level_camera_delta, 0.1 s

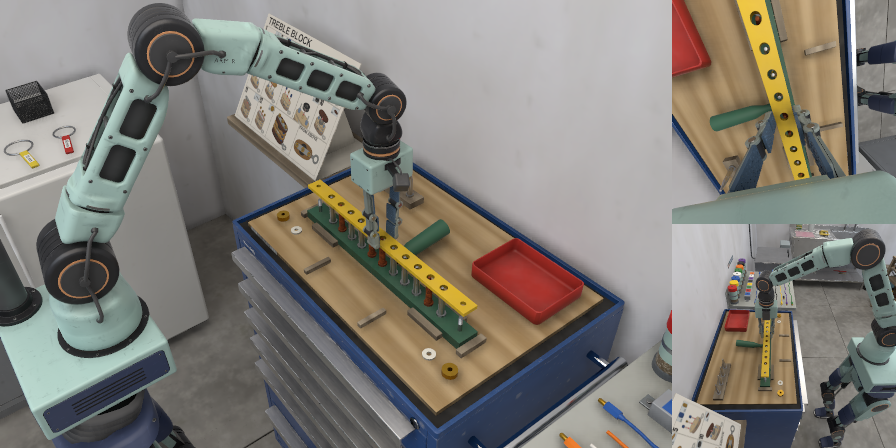R 43 791 954, 0 100 0, -81 0 -58, 32. Base. Camera 905, -4 63 78, 100 6 0

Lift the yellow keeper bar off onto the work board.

R492479495500500500468 B500500500
